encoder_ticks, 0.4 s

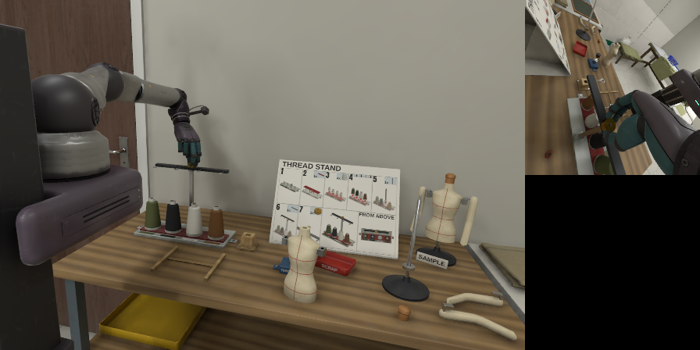R joints -27 82 -64 34 36 106 128, 653 48 256, 1 0 -100, -69 -73 -1, 21, tips 14 27 124, 24 62 125, 6 63 125, -10 43 56, -22 42 51. Torso joints 845. Base. Camera -409 -461 507, 94 23 -24, 24 -97 5
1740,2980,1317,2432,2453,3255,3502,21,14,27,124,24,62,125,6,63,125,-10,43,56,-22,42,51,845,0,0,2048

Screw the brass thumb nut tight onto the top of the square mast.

1561,2901,1303,2738,2347,2900,3090,36,15,19,124,24,71,126,6,74,125,-10,41,60,-22,41,55,844,0,0,2048
